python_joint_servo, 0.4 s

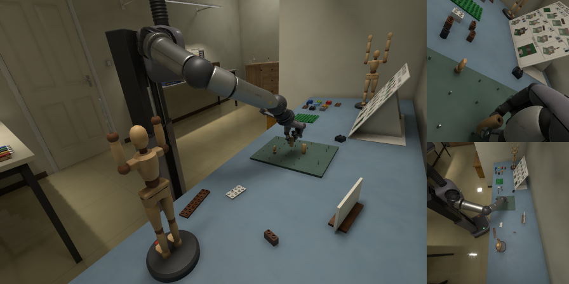R joints 64 43 85 73 -96 -25 0, 566 -133 781, -5 9 -100, 86 52 0, 4, tips 13 28 104, 13 53 105, 6 37 57, -8 35 51. Torso joints 827. Base. Camera 432 -922 1143, -22 89 -40, 98 19 -12
arm.servo_j([1.109, 0.744, 1.475, 1.265, -1.681, -0.436, -0.004])
arm.gripper.move(0.004)
arm.move_thumb(0.013, 0.028, 0.104)
arm.move_index(0.013, 0.053, 0.105)
arm.move_middle(0.006, 0.037, 0.057)
arm.move_ring(-0.008, 0.035, 0.051)
torso.move(0.827)
base.move(0.000, 0.000, 0.000)

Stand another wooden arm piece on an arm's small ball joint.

arm.servo_j([1.155, 0.851, 1.450, 1.413, -1.822, -0.453, 0.207])
arm.gripper.move(0.000)
arm.move_thumb(0.013, 0.034, 0.103)
arm.move_index(0.014, 0.047, 0.103)
arm.move_ring(-0.008, 0.034, 0.051)
